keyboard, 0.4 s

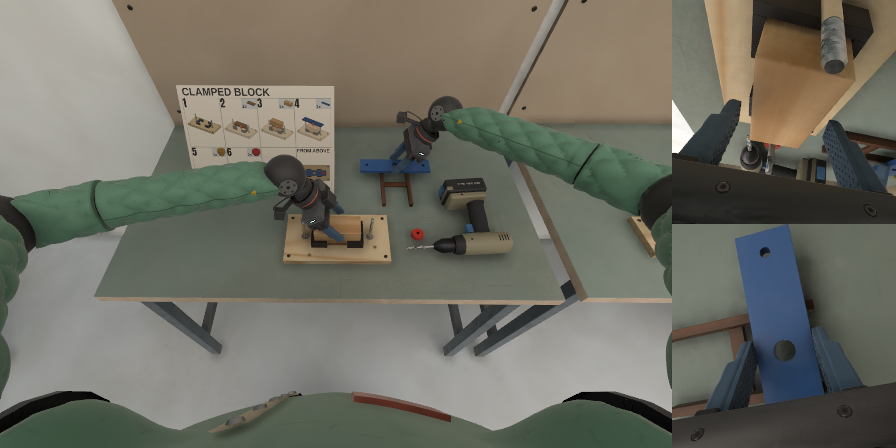R 183 688 713, -50 87 1, 2 0 100, 50. L 7 653 460, 55 84 0, 1 -1 100, 75. Base. Head 0 54. Camera 1512, 0 82 58, 100 0 0

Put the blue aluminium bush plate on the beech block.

R> a11 r76 s17 x6 L> a15 r73 s3 k1 q2
